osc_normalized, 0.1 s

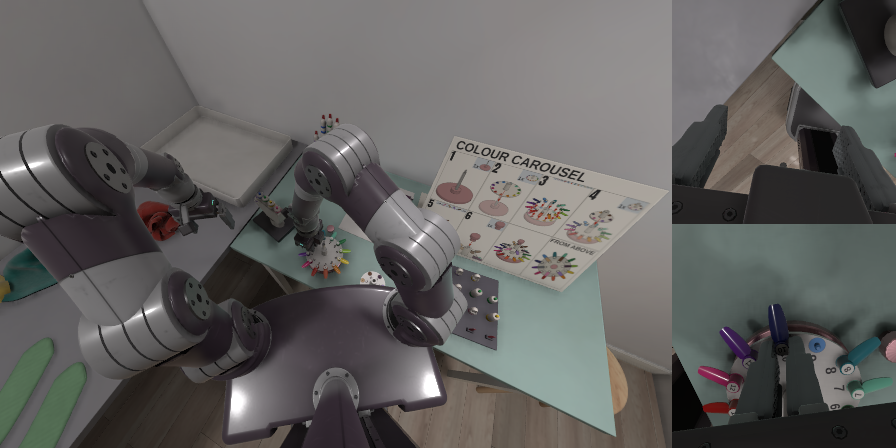R 338 28 44, 0 0 -100, 83 -56 0, 11. L 377 300 183, 1 0 -100, 0 -100 0, 94. Base. Camera 7 -8 748, 50 -7 -86, -14 -99 0

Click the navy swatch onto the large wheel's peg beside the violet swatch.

[0.001, 0.000, 0.006, 0.000, 0.000, 0.000, 0.44, 0.003, 0.001, -0.002, 0.000, 0.000, 0.000, -1.00, 0.000, 0.000, 0.000]
